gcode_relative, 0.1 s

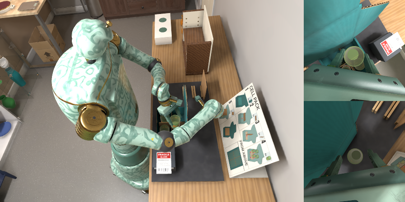R 473 -24 121, -31 30 -90, 71 71 -1, 78. L 354 -62 183, 30 -31 -90, -71 -70 0, 56. Base. Camera 351 -621 1158, -10 57 -81, 99 1 -12

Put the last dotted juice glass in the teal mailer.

T1 G91 G1 X-1.6 Y-0.1 Z-7.4
T2 G91 G1 X7.3 Y-0.8 Z-5.4 A0.0 B0.0 C0.0 S50.5
